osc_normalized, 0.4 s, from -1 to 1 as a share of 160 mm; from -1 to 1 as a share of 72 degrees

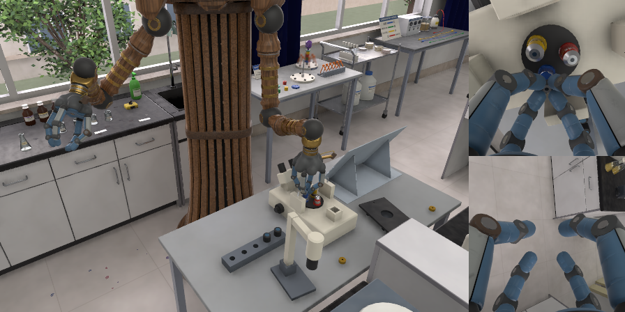R 622 -520 468, 67 -21 -71, -20 -98 10, 50, tips 0 -35 179, 35 0 179, 0 35 179, -35 0 179. L 509 366 153, 0 0 -100, 50 87 0, 12, tips 0 16 178, 15 0 177, 0 -16 177, -16 0 177. Base. Camera 1730 33 1073, -85 2 -52, 4 100 -2

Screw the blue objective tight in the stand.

[0.000, 0.000, 0.000, 0.000, 0.000, 0.000, 0.49, 0.000, 0.000, 0.000, 0.000, 0.000, 0.000, 0.000, 0.000, 0.000, 0.000, 0.000, 0.000, -0.004, 0.005, 0.006, 0.003, 0.001, -0.298, 0.86, 0.000, 0.027, 0.010, 0.023, -0.010, 0.007, 0.003, -0.027, 0.010, -0.027, 0.002, 0.006, 0.000, 0.000, 0.000]
